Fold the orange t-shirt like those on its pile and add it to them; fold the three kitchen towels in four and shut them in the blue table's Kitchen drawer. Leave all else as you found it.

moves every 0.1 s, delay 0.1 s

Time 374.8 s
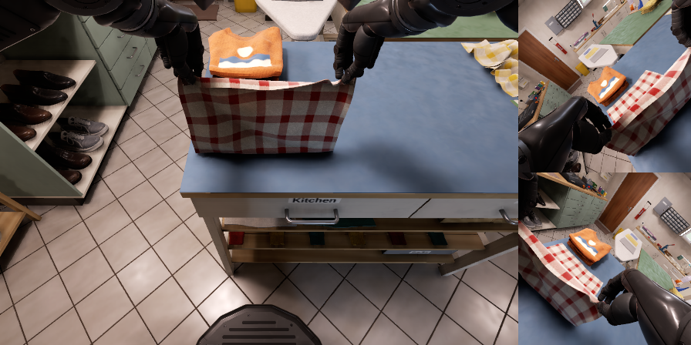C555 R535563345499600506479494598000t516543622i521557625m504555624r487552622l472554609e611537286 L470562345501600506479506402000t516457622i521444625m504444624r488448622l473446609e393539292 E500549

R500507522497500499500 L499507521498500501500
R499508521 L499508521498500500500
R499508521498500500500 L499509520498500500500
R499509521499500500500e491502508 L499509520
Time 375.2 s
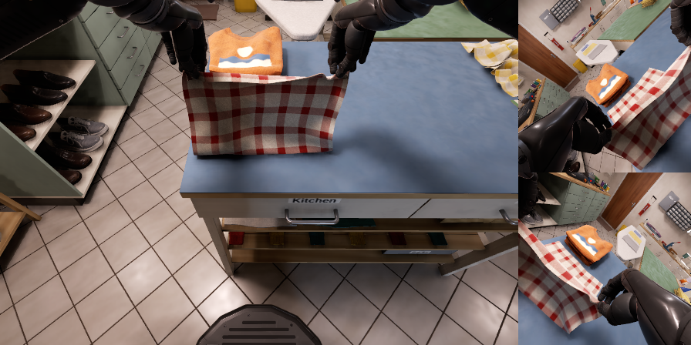C555 R535566354500600503479497598000t516543622i521557625m504555624r487552622l472554609e607539290 L470566353501600502480502402000t516457622i521444625m504444624r488448622l473446609e396541295 E500549

R500511521499500500500 L499510520499500500500
R500512520499500499500 L499512520499499500500
R501513520 L499513520
R500513520499500500500 L500513519499500501500e509503506
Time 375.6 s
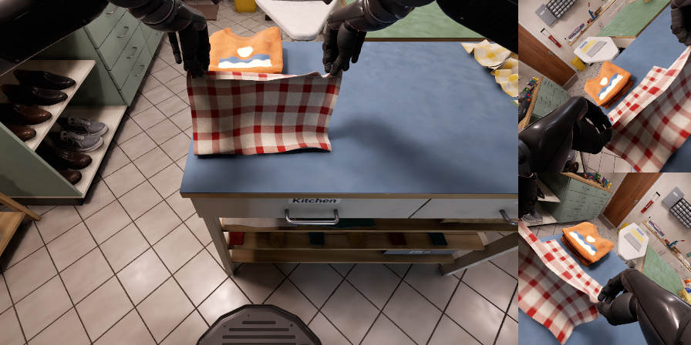C555 R535571362500600500479500598000t516543623i521557625m504555624r487552622l472554609e604540293 L470571361500600500480501402000t516457622i521444625m504444624r488448622l473446609e399544297 E500549

R500514520499500500500 L500514519499500501500e509503506
R500515519499500500500 L499514519499500500500
R500516519499500499500 L499517519499500500500
R500517519499500499500 L499517519499500500500
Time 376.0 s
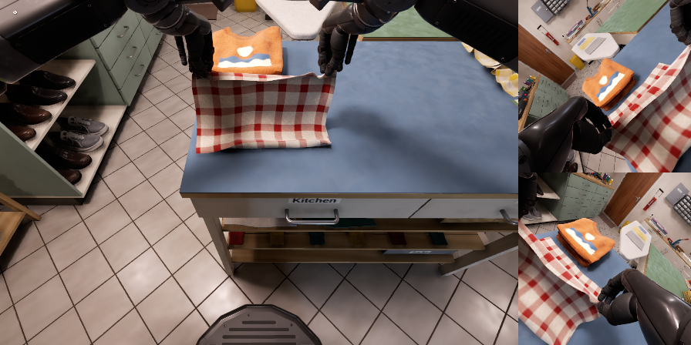C555 R535577370500600498479502598000t516543623i521557625m504555624r487552622l472554609e600543296 L470577369500600498480498402000t516457622i521444625m504444624r488448622l473446609e402545300 E500549

R499517519499500500500 L500518518499499500500i499506498
R500518519499500500500 L500519518499499500500
R500520518499500500500 L500519518499500501500
R501520518499500499500e487507508 L500520518499500501500t501494498
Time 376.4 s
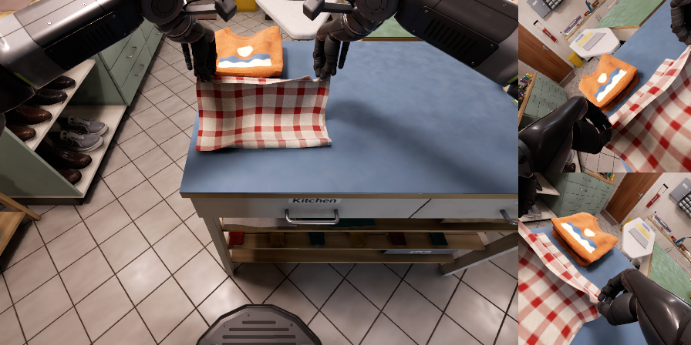C555 R535585378501600496478504598000t516543623i521557625m504555624r487552622l472554609e595547300 L470585376499600496480496402000t516457622i521444625m504444624r488448622l473446609e407549302 E500549

R501522518499500499500e486507508 L499521517499500500500
R501522518499500499500 L500523517499500500500
R500523517499500500500 L499523517499500500500
R500524516499500500500 L500524516498499501500
